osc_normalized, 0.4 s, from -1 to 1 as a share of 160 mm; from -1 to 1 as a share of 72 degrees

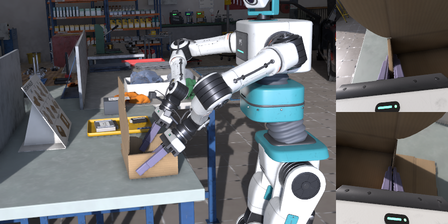R 510 -82 831, 57 8 -82, 15 -99 0, 3. L 518 161 829, 78 11 -61, 15 -99 1, 10. Base. Camera 472 1609 1355, -4 -97 -22, -100 5 -4

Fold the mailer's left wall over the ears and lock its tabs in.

[0.000, 0.000, 0.000, 0.000, 0.000, 0.000, 0.92, -0.003, -0.002, -0.048, 0.003, -0.031, -0.004, 0.87, 0.000, 0.000, 0.000]
